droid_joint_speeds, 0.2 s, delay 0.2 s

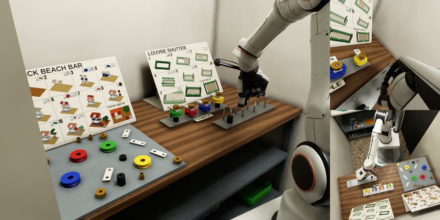R joints 22 14 111 -54 36 62, 597 -289 892, 2 -1 -100, 51 -86 2, 7, tips 25 46 155, 25 85 156, 9 63 90, -14 60 80, -31 59 73. Torso joints 427. Base. Camera -155 471 1330, 81 -41 -41, -45 -89 -1

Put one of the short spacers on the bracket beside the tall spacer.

[0.00, 0.02, 0.01, -0.05, -0.01, 0.07, 1.00, 0.000, 0.000, 0.000, 0.000, 0.000, 0.000, 0.000, 0.000, 0.000, 0.000, 0.000, 0.000, 0.000, 0.000, 0.000, 0.000, 0.000, 0.000, 0.00]
